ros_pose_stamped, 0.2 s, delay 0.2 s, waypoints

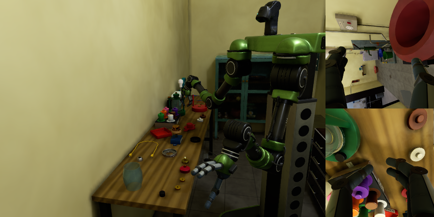R 241 -832 128, -1 1 -100, -73 68 2, 25, tips 0 -22 145, 12 21 147, -12 21 147. L 586 510 231, 82 47 -33, -29 -17 -94, 126, tips 0 75 145, 12 -74 147, -12 -74 147. Base. Camera 815 1122 690, -17 -94 -28, -98 19 -5
right_pose: {position: {x: 0.2407, y: -0.8324, z: 0.1282}, orientation: {x: 0.397, y: -0.918, z: -0.008, w: 0.004}}
right_gripper: {position: 0.0255}
right_thumb: {thumb_x: 0.0000, thumb_y: -0.0218, thumb_z: 0.1452}
right_index: {index_x: 0.0115, index_y: 0.0208, index_z: 0.1466}
right_middle: {middle_x: -0.0115, middle_y: 0.0208, middle_z: 0.1467}
left_pose: {position: {x: 0.5858, y: 0.5103, z: 0.2313}, orientation: {x: -0.707, y: 0.408, z: -0.287, w: 0.501}}
left_gripper: {position: 0.1261}
left_thumb: {thumb_x: 0.0000, thumb_y: 0.0752, thumb_z: 0.1454}
left_index: {index_x: 0.0115, index_y: -0.0741, index_z: 0.1465}
left_middle: {middle_x: -0.0115, middle_y: -0.0741, middle_z: 0.1465}
base: {forward: 0.0000, left: 0.0000, turn_left: 0.000}

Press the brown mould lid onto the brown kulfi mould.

right_pose: {position: {x: 0.1747, y: -0.8239, z: 0.1011}, orientation: {x: 0.385, y: -0.923, z: -0.004, w: 0.000}}
right_gripper: {position: 0.0251}
right_thumb: {thumb_x: 0.0000, thumb_y: -0.0211, thumb_z: 0.1444}
right_index: {index_x: 0.0115, index_y: 0.0211, index_z: 0.1462}
right_middle: {middle_x: -0.0115, middle_y: 0.0207, middle_z: 0.1463}
left_pose: {position: {x: 0.5862, y: 0.5098, z: 0.2312}, orientation: {x: -0.708, y: 0.408, z: -0.288, w: 0.500}}
base: {forward: 0.0002, left: 0.0009, turn_left: 0.001}
